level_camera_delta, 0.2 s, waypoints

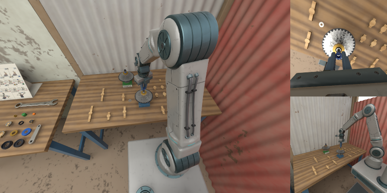R -10 541 494, 0 100 0, 81 0 58, 16. Base. Head -7 52. Camera 732, 0 79 61, 100 0 0

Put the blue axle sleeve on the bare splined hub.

R500503500500500500484 B500500500
